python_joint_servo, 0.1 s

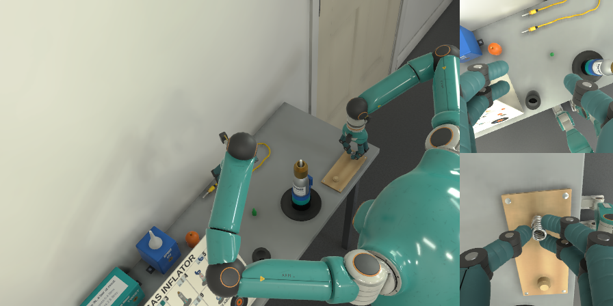R joints 77 87 -78 125 -100 68 61, 377 -307 46, 0 -1 -100, -100 4 0, 8, tips 0 -13 146, 12 13 147, -12 10 147. L joints 111 71 -53 107 -81 95 -50, 499 162 393, 35 -17 -92, -43 -90 0, 56, tips 0 37 146, 12 -36 146, -12 -36 147. Torso joints 439. Base. Camera -132 773 1637, 44 -42 -80, -78 -61 -11
right.servo_j([1.337, 1.519, -1.358, 2.188, -1.750, 1.191, 1.072])
right.gripper.move(0.008)
right.move_thumb(0.000, -0.013, 0.146)
right.move_index(0.012, 0.013, 0.147)
right.move_middle(-0.012, 0.010, 0.147)
left.servo_j([1.940, 1.245, -0.919, 1.871, -1.422, 1.655, -0.879])
left.gripper.move(0.056)
left.move_thumb(0.000, 0.037, 0.146)
left.move_index(0.012, -0.036, 0.146)
left.move_middle(-0.012, -0.036, 0.147)
torso.move(0.439)
base.move(0.000, 0.000, 0.000)

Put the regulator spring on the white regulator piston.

right.gripper.move(0.000)
right.move_thumb(0.000, -0.010, 0.145)
right.move_index(0.012, 0.012, 0.146)
right.move_middle(-0.012, 0.006, 0.146)
left.move_thumb(0.000, 0.038, 0.146)
left.move_index(0.012, -0.037, 0.146)
left.move_middle(-0.012, -0.037, 0.147)
